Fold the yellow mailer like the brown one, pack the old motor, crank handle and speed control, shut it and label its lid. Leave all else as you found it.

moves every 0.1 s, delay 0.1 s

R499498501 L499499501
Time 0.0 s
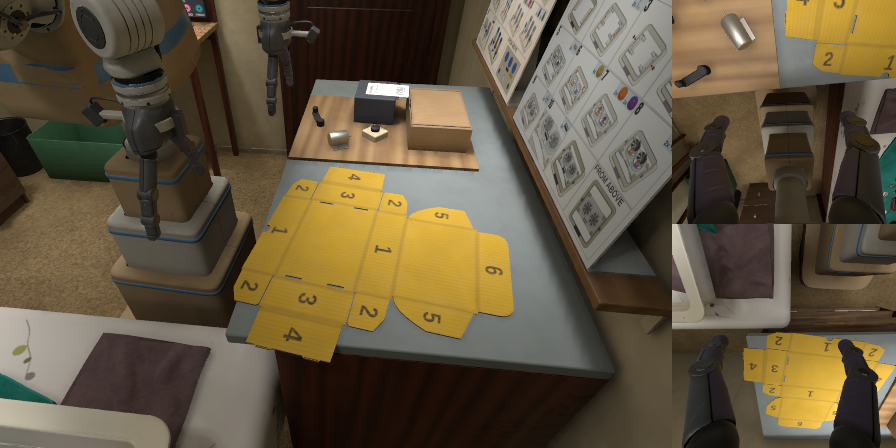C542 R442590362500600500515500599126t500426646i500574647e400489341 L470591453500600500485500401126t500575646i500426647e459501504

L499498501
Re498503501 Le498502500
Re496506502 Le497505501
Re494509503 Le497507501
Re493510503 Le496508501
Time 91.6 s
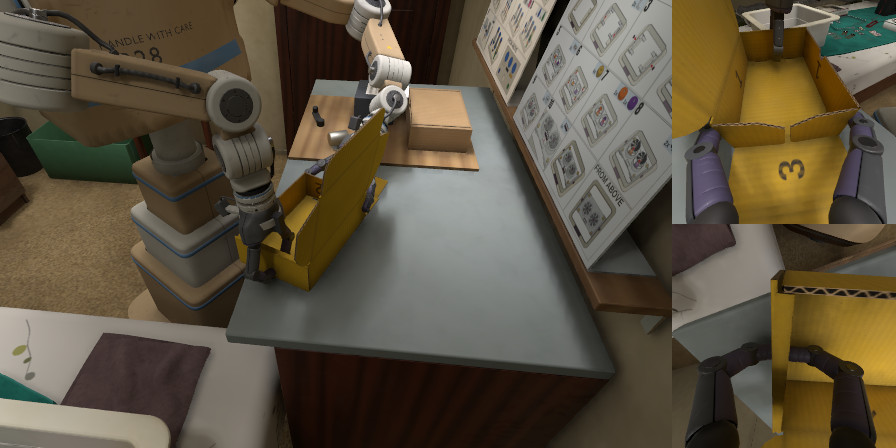C542 R474633362512599492546502589005t500487630i500509626e418540357 L499624409451547427417500556126t500581643i500423645e517567511

hold
Rt500512493i500486493
Rt500504498i500495498
Rt500499500i500501500
Rt500497500i500503500
Rt500495500i500505501
Rt500492500i500511503
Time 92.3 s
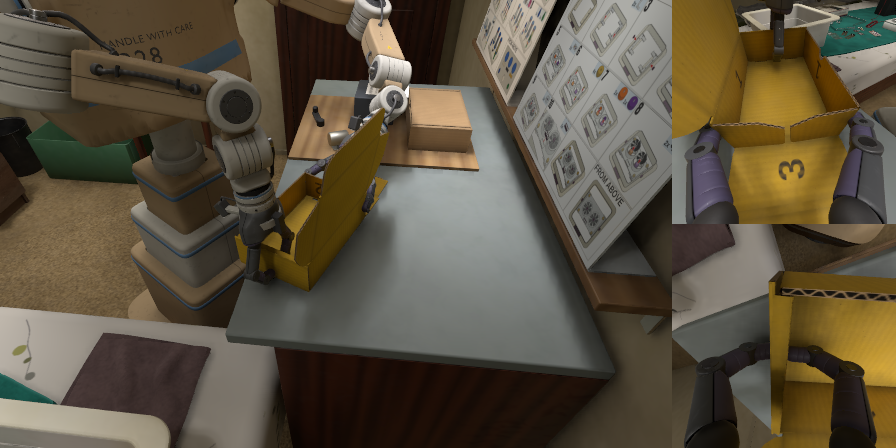C542 R474633363512599492546502589008t500484630i500509626e418541356 L499624409451547427417500556126t500581643i500423645e517567511

Rt500493500i500510503
Rt500496500i500507503
Rt500500499i500504502
Rt500501500
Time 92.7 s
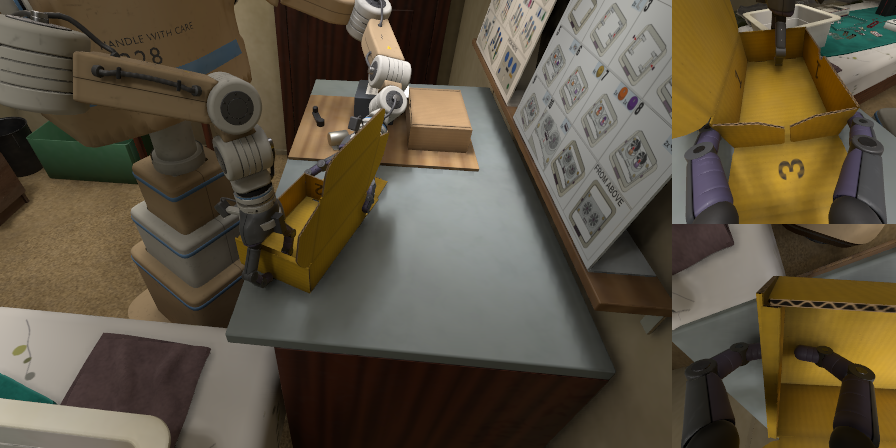C542 R474634363512599492546502589026t500476630i500519629e418541357 L499624408451547426417500555126t500581643i500423644e517568511

hold
Rt500501500 Lt500475508i500523507
Rt500501500
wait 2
R499482499501500500500t500494500i500507500
R500465499
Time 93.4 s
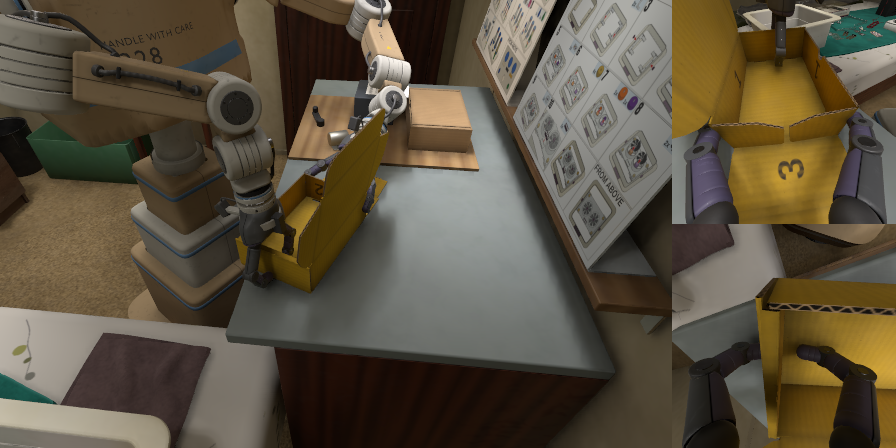C542 R473633363511599492546502589027t500478630i500521630e418541357 L498624408451547426417500555126t500580643i500423644e517568511

R501461500502500499500t500495500e496474500
R503464504504500498500e496479500
R507474515508500496500e496490498
R511488524511500494500
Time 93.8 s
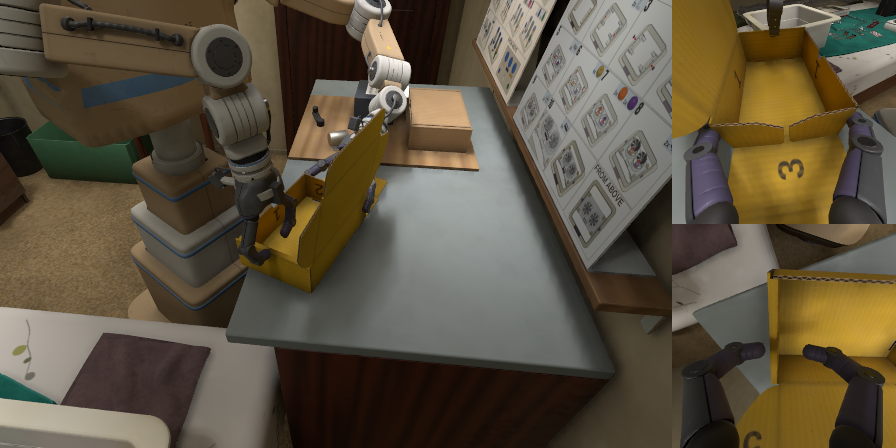C542 R475617364514599497546497589039t500472630i500528630e416531355 L498624408451547426417500555126t500580644i500422644e517568511

R508502518508500496500
R502512506
R499515501
R498515500
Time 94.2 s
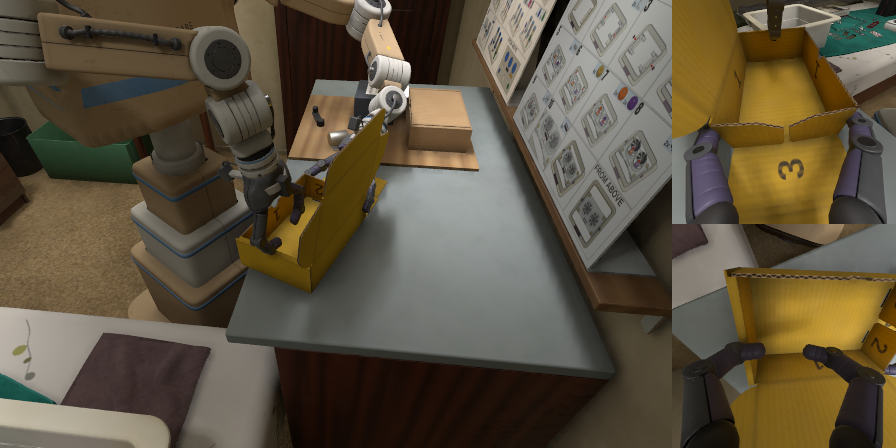C542 R479618370519598505545487588038t500473629i500528630e415533354 L498624408451547426416500555126t500580644i500422644e517568511

R498515501
Rt500497504
Rt500496506
hold
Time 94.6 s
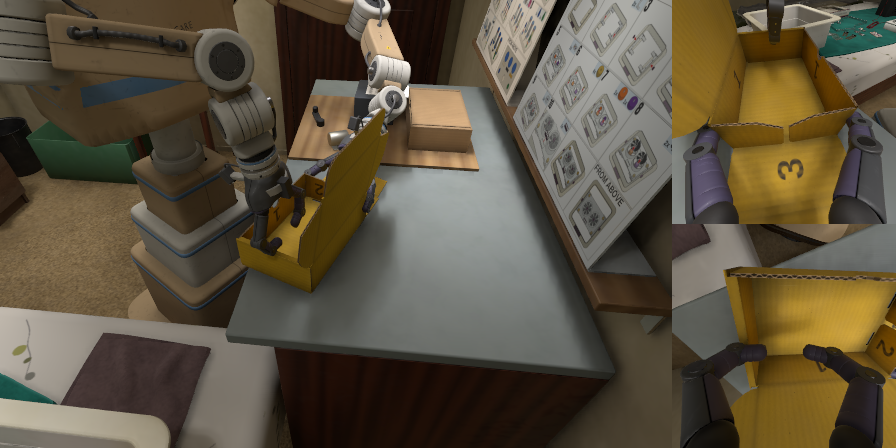C542 R479619370518598503546489588037t500474626i500528630e416534356 L498624408451547426417499555126t500579644i500422644e517568511

R498512501504500499500t500495507 Li500525508
Rt500495507
Rt500494508
R497509500t500492508i500502501 Lt500472508i500531509
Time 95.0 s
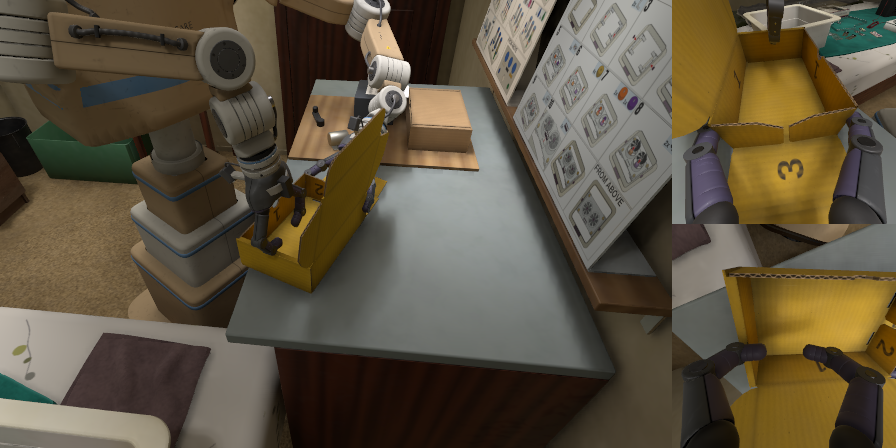C542 R479619370518598502546490588037t500474627i500528630e417534356 L498624408451547426416499555126t500579644i500422644e517568511

R497495500t500491507i500502500 Lt500463509i500545509
R496481497504499498500t500491506 Lt500461509i500547509
R494472489503495496500t500493503 Li500547508
R491469482502490495500t500502498 Lt500462508
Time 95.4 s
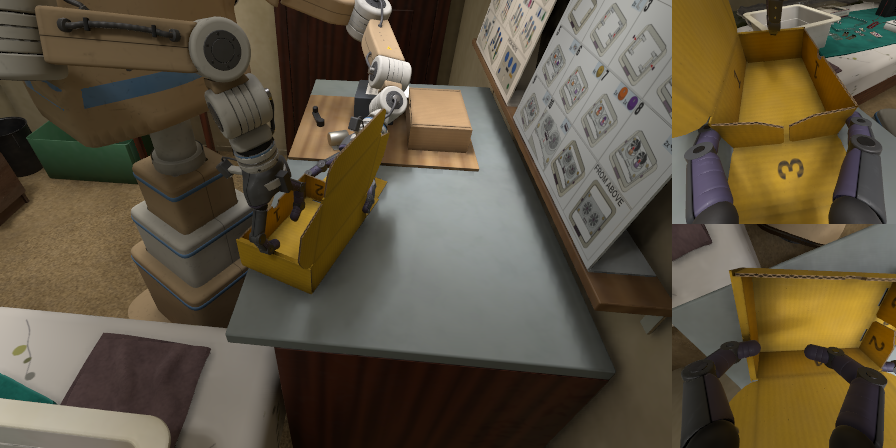C542 R478614369519598505544487589048t500465635i500530630e415532355 L499624408451547426417499555126t500579644i500423644e517568511

R490474477501486494500t500505495
R489478474500485493500
R489481472500485493500
R491482472500485493500
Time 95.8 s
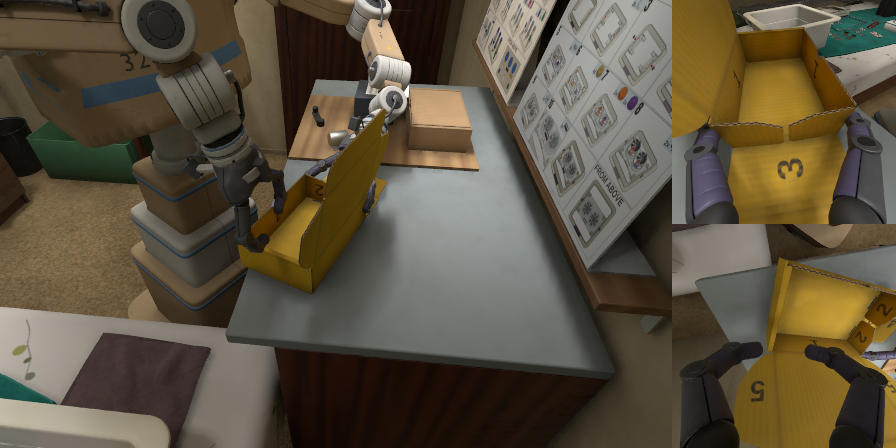C542 R475603359526596510524483596044t500470630i500530630e404526346 L499624408451547426416499555126t500579644i500423644e517568511

R499485473500484494500
R509490474501484496500
R522499477502486498500e530501521
R533506482502488499500e548509536
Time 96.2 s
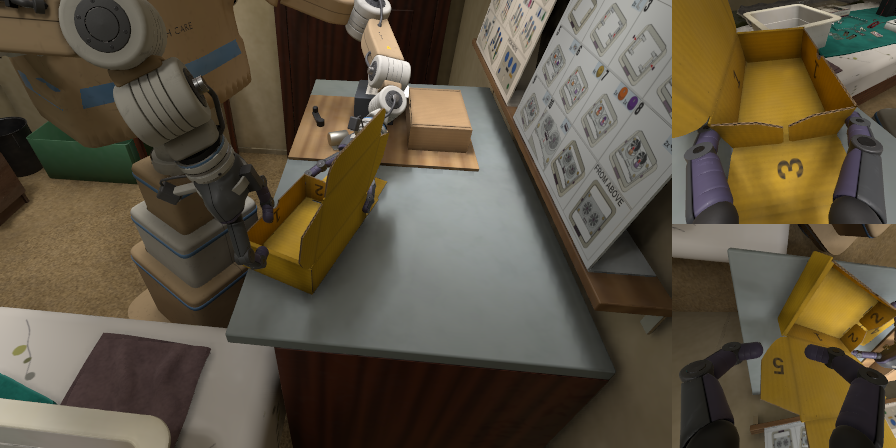C542 R477599347530594519500480598043t500470630i500530630e400524344 L498624408451547426416499555126t500579644i500423644e517568511

R535504499501490499500e549516541
R532503519500494499500e540518538
R519502521499504499500
R506500511499513499500
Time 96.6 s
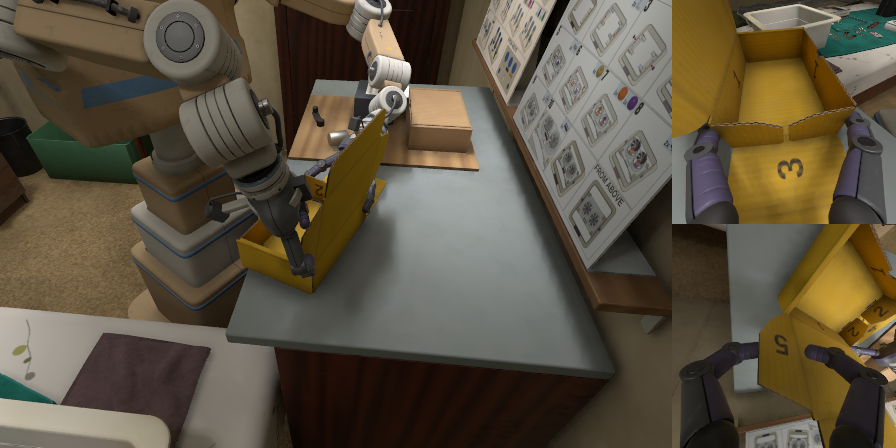C542 R491601349528593524488479597043t500470630i500530630e418529359 L498624408451547426416499555126t500579644i500423644e517568511

R499499504500518500500
R497499503500518500500
R496499504500518500500
R494498504500518500500
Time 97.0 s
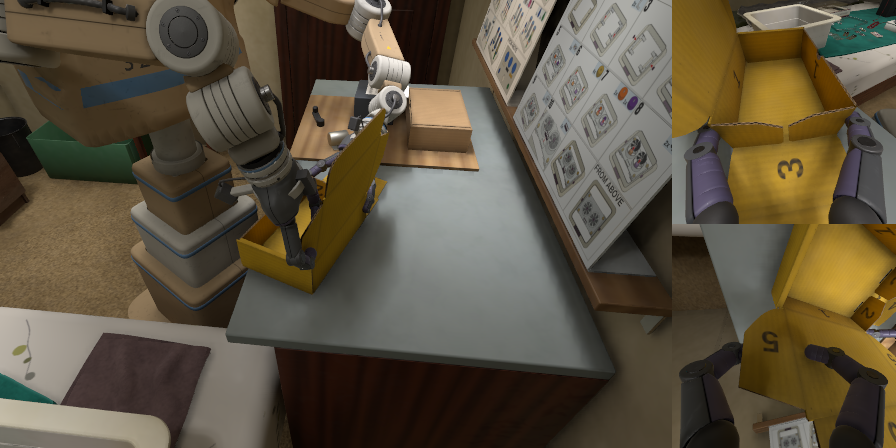C542 R492601351533593516513479597044t500470630i500530630e415528356 L498624408451547426416499555126t500579644i500423644e517568511

R494497504500518500500 Lt500463508i500548508
R494497504500519500500t500499501i500497499
R494497504500518500500t500503500i500491498
R495497505500518500500t500507498i500487495
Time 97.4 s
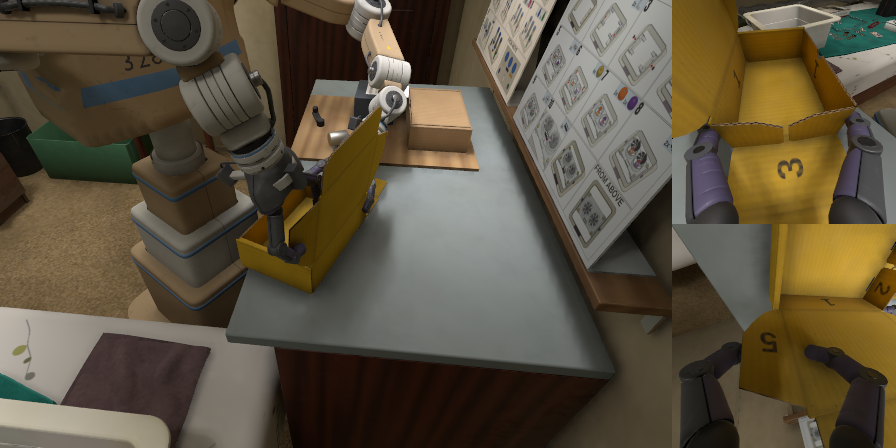C542 R491600352536593506539479590044t500468631i500529630e411528351 L498624408451547426417500555126t500579644i500423644e517568511

R495498507500518500500t500508497i500488496e500498501
R495498509500519500500t500507497i500496499
R496498510501519500500t500502499i500503502
R497498512501518500500t500499500i500506503
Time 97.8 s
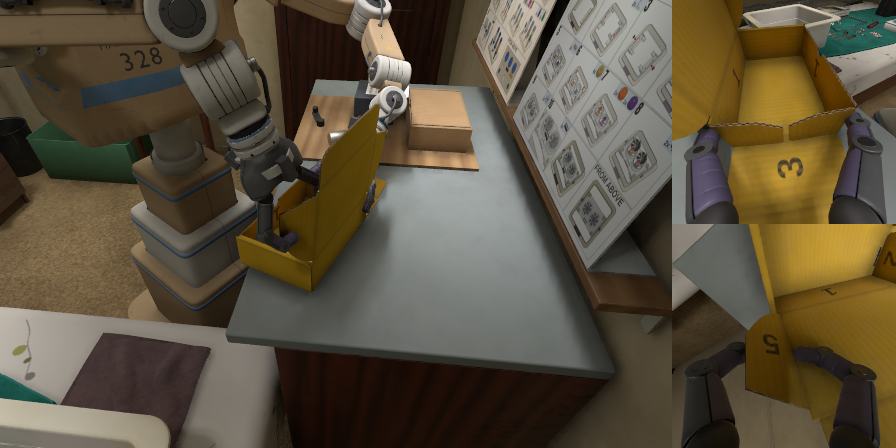C542 R489600354537593495562479576027t500475629i500518627e410527351 L499624408451547426417499555126t500579644i500423644e517568511

R501498518500518500500t500501501i500501503
R504498523500518500500i500500502e518496521
R504498519500512500500t500502500i500500501
R500498509t500501500
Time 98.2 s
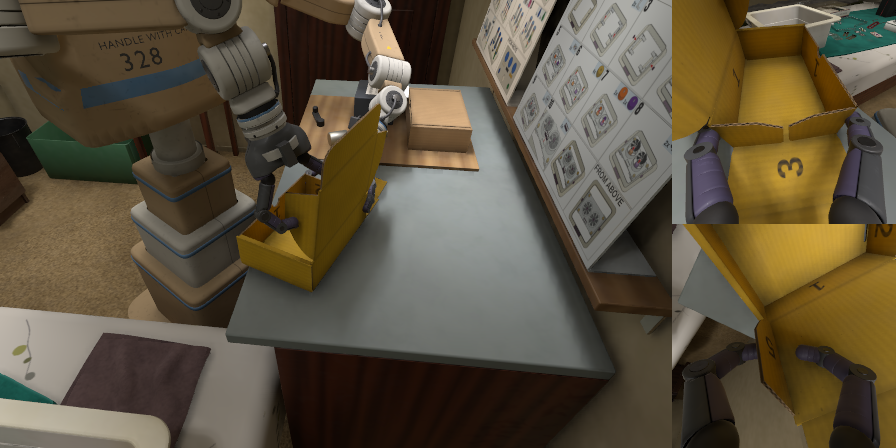C542 R490599361535593487579479558030t500474630i500520629e414526355 L499624408451546426416499555126t500579644i500423644e517568511

R486497506500495502500i500502501e495493497
R471496508501487504500i500505501e483487487
R467497506501484505500t500496500i500509501e481487486
R471502503501484506500t500495500e486492490
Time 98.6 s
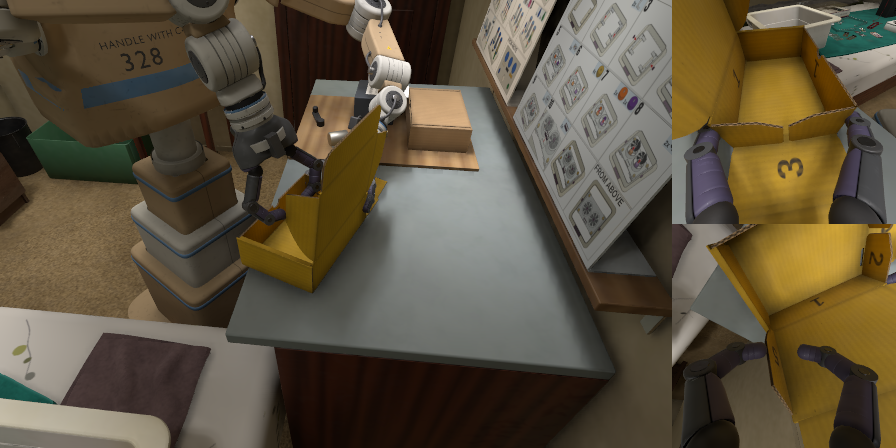C542 R483598364533594490573481565033t500474630i500523630e412523354 L498624408451546426416499555126t500579644i500423644e517568511

R477507499501484508500t500496500
R483510496500484508500t500499500
R490520494499485509500
R496530495498486510500
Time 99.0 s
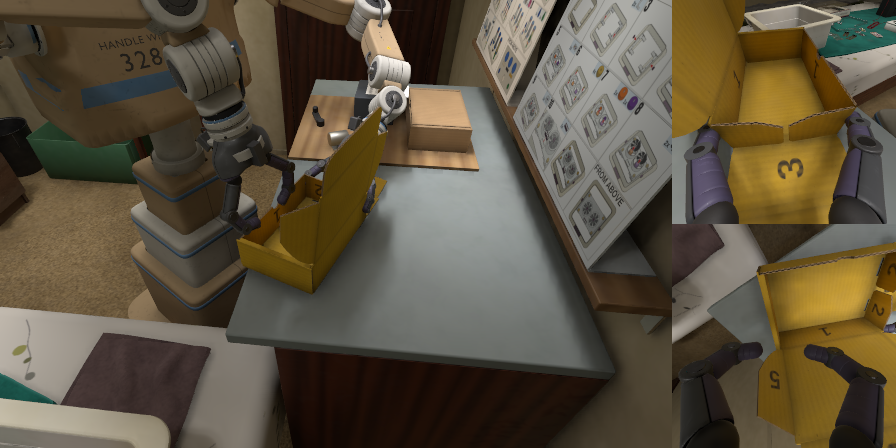C542 R474602363524597497557488581043t500469630i500529631e407521350 L498624408451547426416499555126t500579644i500423644e517568511

R500540497498489507500
R502545499499494504500
R502547503500497501500
R503546508
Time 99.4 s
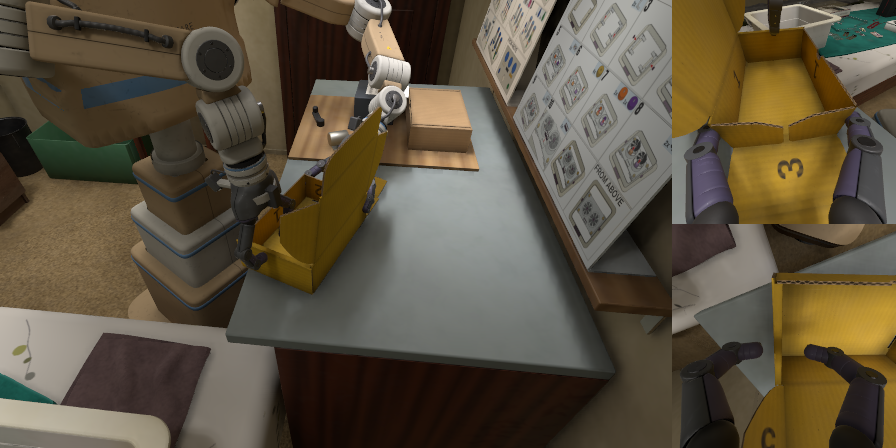C542 R474621362514599498546495589043t500470630i500529631e414530354 L498624408451547426416499555126t500579644i500423644e517568511

R502537507 Lt500464508i500549508
R500525503
R499511501
R498504500
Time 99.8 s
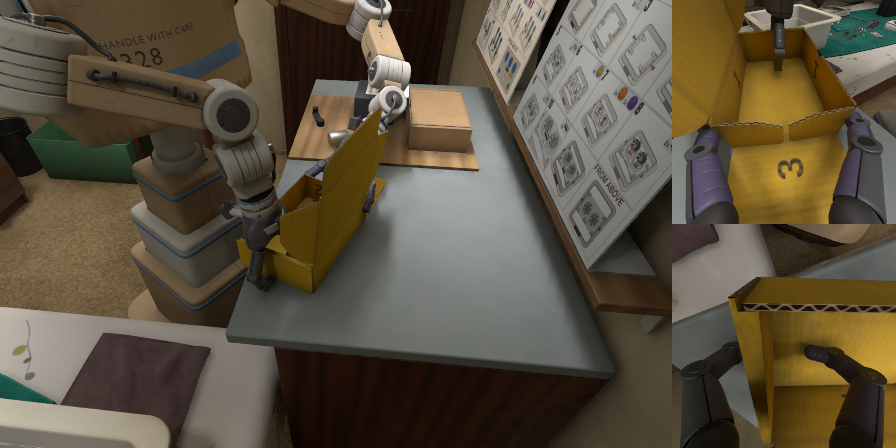C542 R476635365515599498546495589043t500470630i500529629e417541356 L498624408451547426416499555126t500579644i500423644e517568511

hold
Rt500501501
Ri500500502 Lt500469508i500542509
Ri500500503 L501496505t500488504i500517506
Rt500501502 L504492512t500499500i500499500
Ri500500503 L508489516t500499500
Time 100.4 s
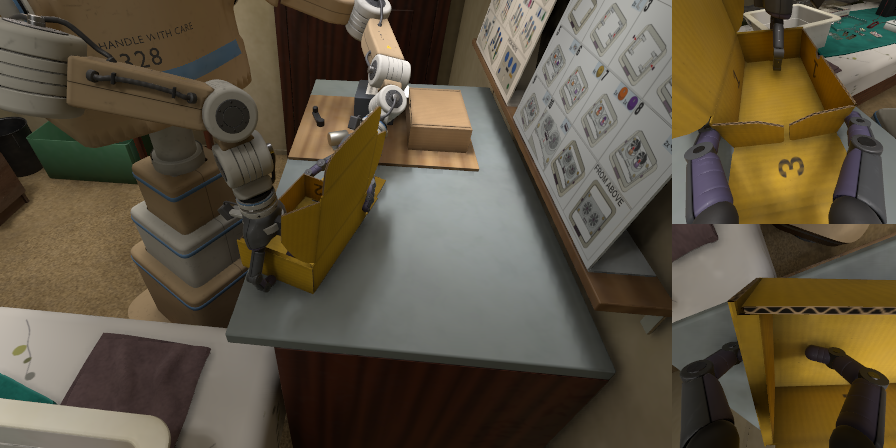C542 R476635365515599498545495589043t500470629i500529629e417541356 L499624410451547426416499555126t500577645i500425646e517568512

L507489516t500504499
L504492510t500501500i500498500
Ri500501504 Lt500498501i500501501
Li500503502
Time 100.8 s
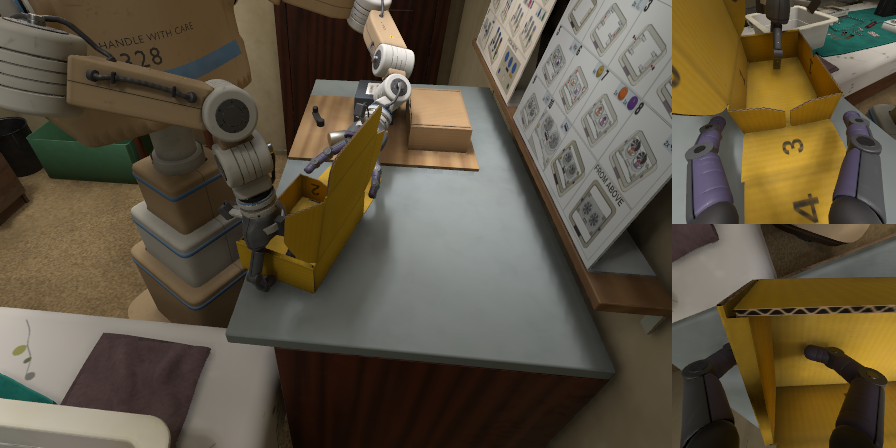C542 R476635365515599498546495589042t500470630i500529630e417541355 L502621415452547426416500555126t500578645i500422645e518565518

Lt500498501
Ri500502504 Li500502501
hold
Lt500499500i500501500
L498498499
Ri500503504
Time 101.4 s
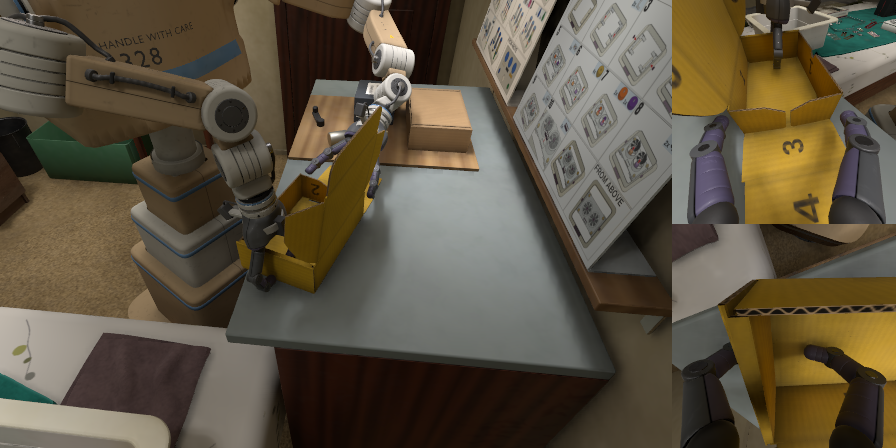C542 R476635365515599499545494589042t500470630i500529630e417541355 L502621415452547426416500555126t500575646i500426647e518565518

L499499499
hold
Rt500500501
R498501499499500501500i500496502 L500495505500498500500t500491500i500510500
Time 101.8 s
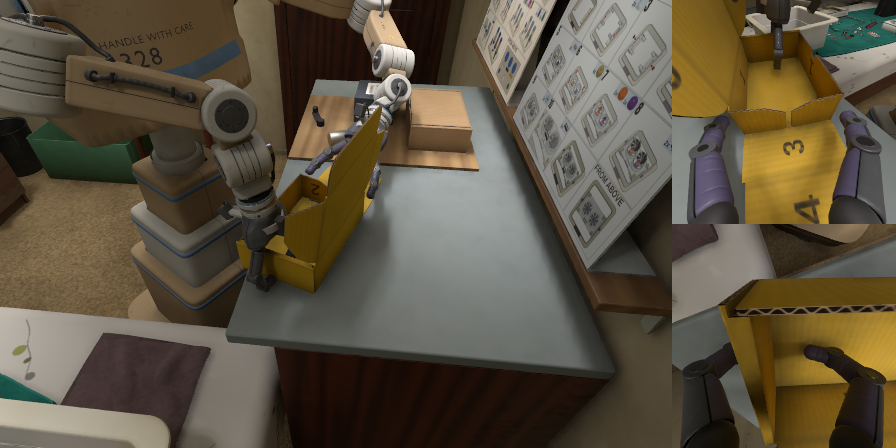C542 R476635365515599499545494589042t500470630i500529630e417541355 L502621415452547426416500555126t500574646i500426646e518565517

R499494496497499502500t500501500i500495501 L505486516501494499500t500487500i500512500
R499490494i500495500 L508480523502493498500t500489500i500511500
R498491496498500501500t500500499i500494499 L506481520503498496500t500492500i500511500
R497495498498500500500i500494500 L503487513504504495500t500494500i500512500
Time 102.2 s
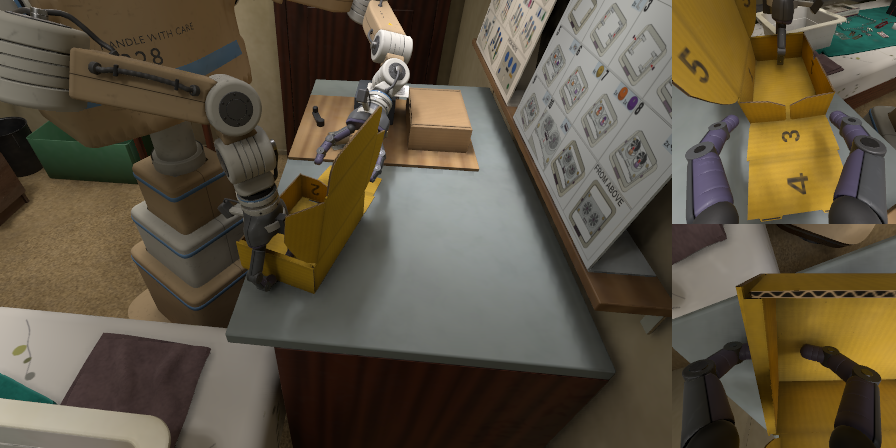C542 R476632363513599496545497589037t500471630i500525631e418540356 L505615422458549424413501549106t500561646i500439647e518562526

R497498497i500495500 L501492507506508494500t500495500i500511500
Ri500495500 L501493505507511492500t500494500i500511500
R498498498i500495499 L501494504507511492500t500493500i500512495
R497498498i500495500 L501494505507511492500t500492500i500512491
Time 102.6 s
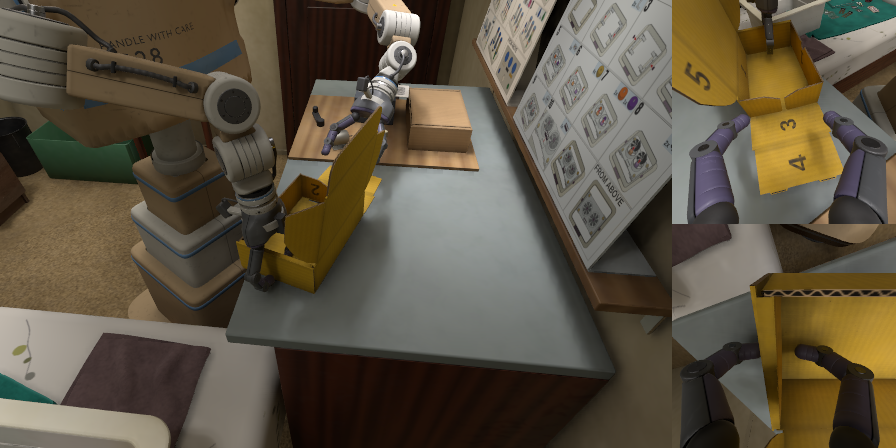C542 R475632362513599495545499590031t500470630i500518631e418539356 L506612425455560434420505559084t500554646i500453647e519556525

Ri500495500 L500494505507511492500t500492500i500513485
R497499499499500500500i500495500 L500494505507511492500t500492496i500511488
R497499498i500495500 L500494505507511492500t500492493i500503493e503478477
Ri500495500 L500494505507511492500t500492490i500503498
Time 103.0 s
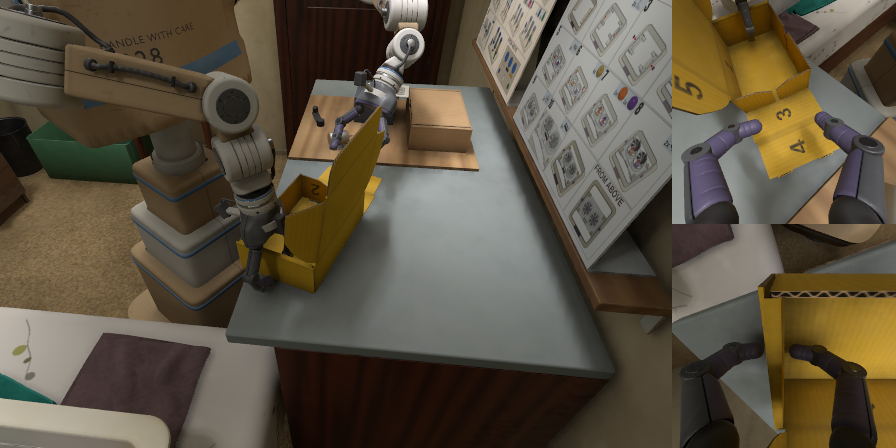C542 R475632361513599494545500590026t500470630i500512631e417539356 L507611428453571448431507572057t500543644i500470632e521549518

R498499499t500496502i500495500 L500494505507511492500t500488488i500502500
Ri500495500 L500495504507511492500t500490491i500503500
Rt500497502i500497500 L500495504507511492500t500494499i500506498
Rt500505498i500493495 L500496504507511492500t500507505i500501500
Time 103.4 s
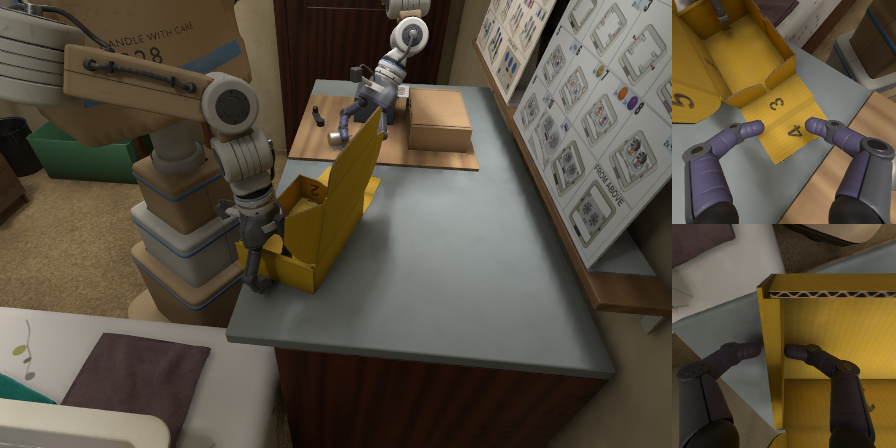C542 R475632361513599494545500590023t500467632i500507631e417539356 L508609430454581463445507583041t500530631i500472631e521540509

Rt500513494i500485489 L499497504507511492500t500503500
R498499497t500518492i500480484 L499497503507511492500t500499496
R497499490t500517493i500480488 L499498502507511491500t500495495i500499500
R497499487i500482490 L499500502506510492500t500496498
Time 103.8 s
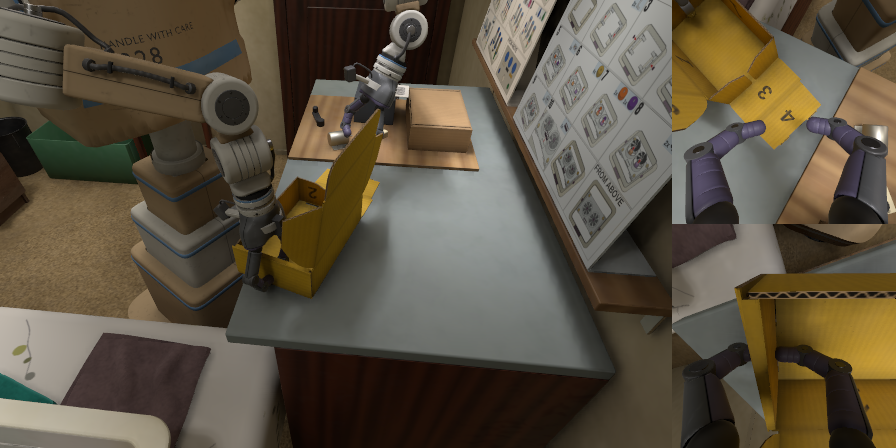C542 R475632360513599494545500590005t500476628i500498625e417539356 L508609432459589479460503592042t500532632i500473631e519533500

R497498492t500515494i500481489 L499501503504511492500i500506498
Rt500515493i500481487 L500503503502512492500i500499500
Rt500517491i500481485 L500505503500513493500i500499500
L500506502498513493500i500497501
